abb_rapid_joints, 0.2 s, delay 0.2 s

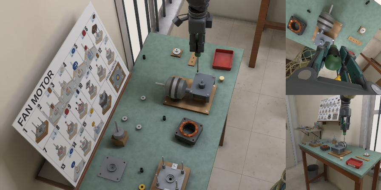R joints 105 46 76 112 -81 -83 -126, 685 -162 249, -1 0 -100, 18 -98 0, 31. Torso joints 718. Camera 446 786 1278, 27 -53 -80, -93 -34 -9
MoveAbsJ [104.6,46.4,75.7,111.9,-81.4,-83.3,-126.4], vmax, fine, tool0;
g_MoveTo 30.6;
Set_torso [717.6];

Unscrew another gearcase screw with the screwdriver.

MoveAbsJ [106.4,46.6,73.6,112.2,-80.6,-81.6,-79.8], vmax, fine, tool0;
g_MoveTo 19.7;
